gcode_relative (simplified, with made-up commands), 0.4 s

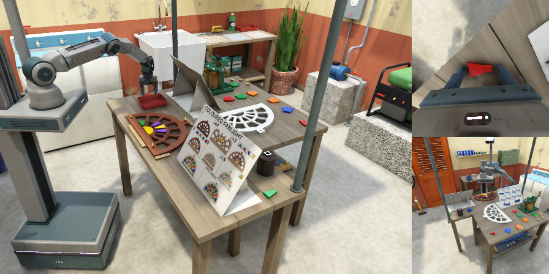R 441 562 18, 1 0 -100, 100 -7 1, 76. Base. Camera 819 -1337 870, 0 85 -53, 100 1 3

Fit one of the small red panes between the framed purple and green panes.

G91 G1 X-0.3 Y-0.7 Z10.6 A0.0 B0.0 C0.0 S42.2
